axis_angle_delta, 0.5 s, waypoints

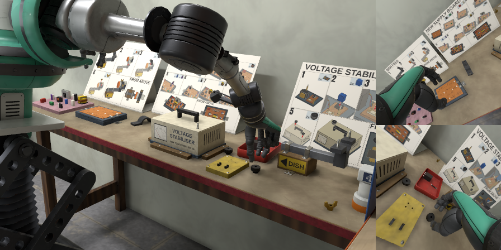R 474 -434 774, 0 0 -100, 100 -1 0, 33, tips 15 23 124, 24 71 126, 6 71 125, -10 40 66, -21 39 60. L 449 244 953, 0 0 -100, -100 1 0, 43, tips 15 -18 124, 24 -76 126, 6 -76 125, -10 -40 66, -22 -39 59. Base. Camera -419 -915 1192, 73 60 -32, 64 -77 1

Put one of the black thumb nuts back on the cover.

right position: 0.0 0.1 -3.6; rotation: 0.12 -0.99 0.01 0.5; gripper: 3.4; thumb: 0.0 0.0 0.0; index: 0.0 0.0 -0.1; middle: 0.0 0.0 -0.1; ring: 0.0 0.0 -0.1; little: 0.1 0.0 0.0
left position: 0.0 0.0 0.0; rotation: 0.45 0.32 0.83 0.1; gripper: 4.3; thumb: 0.0 -0.1 0.0; index: 0.0 0.0 0.0; middle: 0.0 0.0 0.0; ring: 0.0 0.0 0.0; little: 0.0 0.0 -0.1
